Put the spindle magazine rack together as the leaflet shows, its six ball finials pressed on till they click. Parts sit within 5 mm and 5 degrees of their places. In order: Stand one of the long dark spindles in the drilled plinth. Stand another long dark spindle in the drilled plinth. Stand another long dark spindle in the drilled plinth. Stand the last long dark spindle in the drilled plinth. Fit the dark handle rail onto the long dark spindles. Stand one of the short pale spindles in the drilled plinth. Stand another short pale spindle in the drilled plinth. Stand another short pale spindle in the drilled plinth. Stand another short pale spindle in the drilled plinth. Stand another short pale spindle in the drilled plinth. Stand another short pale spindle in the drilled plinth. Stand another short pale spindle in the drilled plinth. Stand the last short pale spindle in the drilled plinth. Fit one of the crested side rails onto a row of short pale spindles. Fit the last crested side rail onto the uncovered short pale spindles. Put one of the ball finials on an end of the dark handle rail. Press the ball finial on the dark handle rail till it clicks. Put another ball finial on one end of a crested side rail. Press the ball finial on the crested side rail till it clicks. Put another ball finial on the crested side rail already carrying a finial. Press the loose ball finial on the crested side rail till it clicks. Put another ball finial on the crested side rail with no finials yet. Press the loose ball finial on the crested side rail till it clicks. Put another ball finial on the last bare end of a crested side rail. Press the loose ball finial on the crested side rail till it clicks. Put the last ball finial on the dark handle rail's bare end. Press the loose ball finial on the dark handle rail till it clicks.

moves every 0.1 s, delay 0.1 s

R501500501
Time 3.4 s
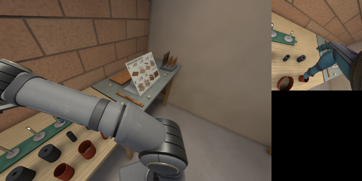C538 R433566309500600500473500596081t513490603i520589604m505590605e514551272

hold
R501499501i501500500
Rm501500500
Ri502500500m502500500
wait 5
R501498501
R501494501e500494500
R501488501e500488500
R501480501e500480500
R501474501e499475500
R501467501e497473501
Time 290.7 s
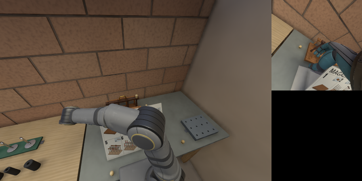C538 R433627331500600501506499600035t513516604i520563605m505563605e507560283

R514528435499506500500
R522531439500506500500
R531534443500506500500
R537535447500505500500
R543535451499505500500
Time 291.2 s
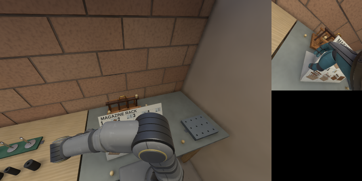C538 R439639306499600501514499599034t513516604i520563605m505563605e509558277

R546535455499505500500
R548537458499505499500
R548539460499505499500
R544543464500504499500
R538546469500504500500
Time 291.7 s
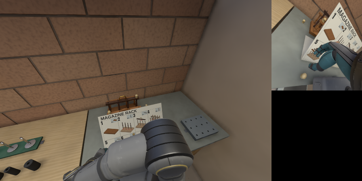C538 R457653288499600500520500598034t513516604i520563605m505563605e514557271

R526544480
R514537489499502500500
R506524496
hold
hold
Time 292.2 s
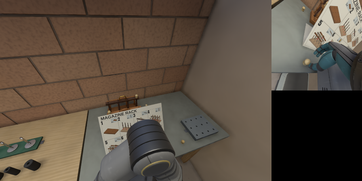C538 R465668281500600500524500597034t513516604i520563605m505563605e507559272

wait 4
R500500502
hold
hold
hold
R500501501
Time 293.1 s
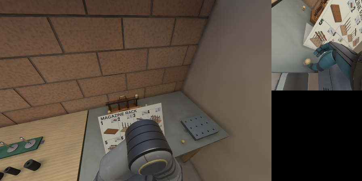C538 R465669281500600500524500597034t513516604i520563605m505563605e506559272

R500509501
R500519501
R500527501
R501529501t500502500i500498500m500497500
R501523501t500504500i500495500m500495500
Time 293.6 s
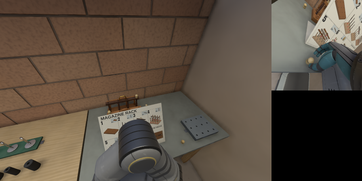C538 R465675281500600500524500597034t513516604i520563605m505563605e501561274

R501516501m500496500
Ri500499500m500498499
Rt500507499i500498500m500497499
Rt500499500i501500500m500499500
Rt500503500i500497500m500498500
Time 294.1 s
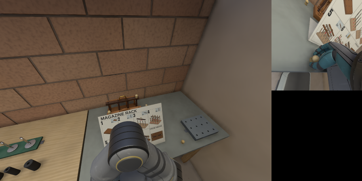C538 R465680281500600500524500597023t513522604i520558605m505557605e495565275

Rt500499500i500498500
Rt500503500i500495500m500496500
Rt500503500i500495500m500496500
Ri500495500m500496500
Rt500503500i500496500m500496500
Rt500501500i500499500m500499500
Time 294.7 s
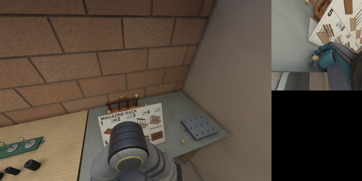C538 R465680282500600500524500597016t513524604i520552605m505553605e495565275

Rt500505499i499498499m500499499
Rt500509497i499497498m500497498
Ri499497499
Rt500507498i500496499m500496499
Rt500504499i500497499m500497499
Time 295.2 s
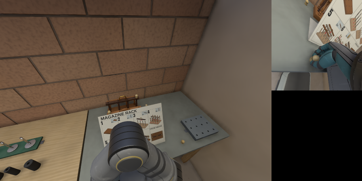C538 R465680281500600500524500597014t513526604i520552605m505553605e495565275

hold
hold
R501488501
R501475502
R503459507
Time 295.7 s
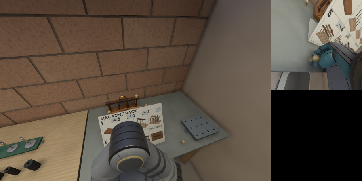C538 R465679281500600500523500597014t513525604i520551605m505552605e495565275

R505449515
R508443524500499500500
R510440532500498500500t501506499
R512440537500497499500t501507499m500496499
R513441540500497499500t501508498i499497499
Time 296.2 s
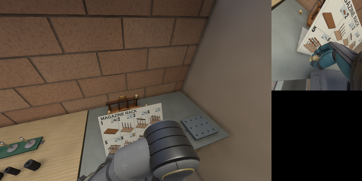C538 R467656290499600500522500598014t513525604i520551605m505552605e522555268

R513442543500496499500i499496499m500495498
R514443544500496500500
R514444546501496500500
R515445547501496500500
R516447549501496500500
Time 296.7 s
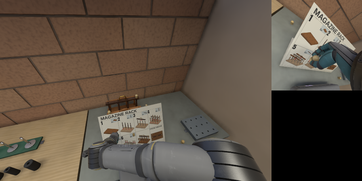C538 R472636305499600500518501598014t513525604i520551605m506552605e538556260

R517449550500495500500
R518451552500495500500
R520454554500495499500
R521459557501496499500
R524465560501496499500
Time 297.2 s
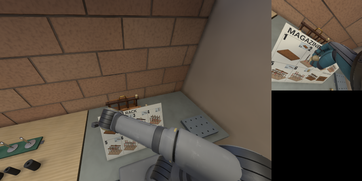C538 R478616325499600499511501599014t513525604i520551605m506552605e544557257

R526473563501496500500
R528482565501495500500
R530494565501495500500
R532505565501496500500
R532518562501496500500
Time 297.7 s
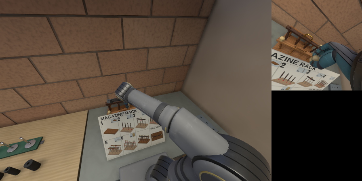C538 R489607350500600499505501600014t513525604i520551605m506552605e540556262

R532529558501496500500
R530539553501496500500
R529545549501496500500
R527550545
R524552539500497500500
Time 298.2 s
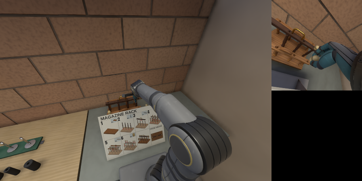C538 R501620371500600500500500600014t513525604i520551605m506552605e531555272

R517549528
R510542517
R505530507
R502519503
R501510501
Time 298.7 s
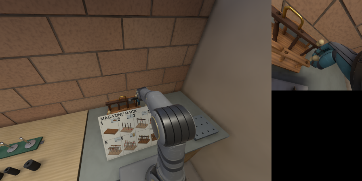C538 R506636380500600500498500600014t513525604i520551605m506552605e522557284

R500506500
hold
R500501500
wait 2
R501506501
R501512501
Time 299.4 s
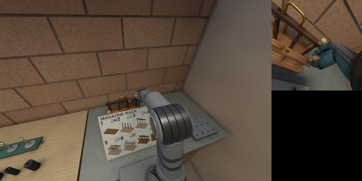C538 R506639380500600500498500600014t513525604i520551605m506552605e521557285

R501518501
R500519501
R500514500i500497500m499495498
R500508500
hold
